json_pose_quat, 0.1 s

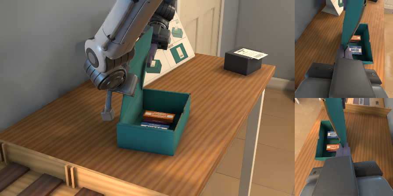R 432 -117 1027, 10 81 -58, 99 -1 16, 4. L 450 92 1026, -2 -82 -58, -98 14 -16, 7. Base. Camera 220 1016 1457, 17 -89 -43, -98 -18 0
{"right": {"position": [0.432, -0.117, 1.027], "rotation": [0.269, -0.607, -0.648, -0.372], "gripper": 0.004}, "left": {"position": [0.450, 0.092, 1.026], "rotation": [0.298, 0.555, -0.693, 0.351], "gripper": 0.007}, "base": [0.000, 0.000, 0.000]}

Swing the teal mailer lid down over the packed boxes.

{"right": {"position": [0.417, -0.116, 1.022], "rotation": [0.221, -0.578, -0.670, -0.410], "gripper": 0.000}, "left": {"position": [0.435, 0.095, 1.021], "rotation": [0.252, 0.529, -0.706, 0.397], "gripper": 0.000}}
